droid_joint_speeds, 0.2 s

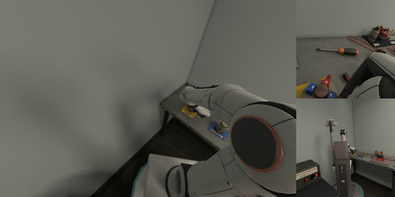R joints 0 -3 135 -69 53 117, 511 -124 871, 27 3 -96, 6 -100 -1, 0, tips 21 51 176, 23 79 178, 9 65 89, -15 61 79, -31 59 72. Torso joints 418. Base. Camera 20 168 1484, 67 10 -73, 14 -99 0

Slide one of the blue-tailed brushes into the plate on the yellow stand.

[0.00, 0.06, -0.07, 0.01, 0.01, -0.02, 1.00, 0.000, 0.000, 0.000, 0.000, 0.000, 0.000, 0.000, 0.000, 0.000, 0.000, 0.000, 0.000, 0.000, 0.000, 0.000, 0.000, 0.000, 0.000, 0.00]
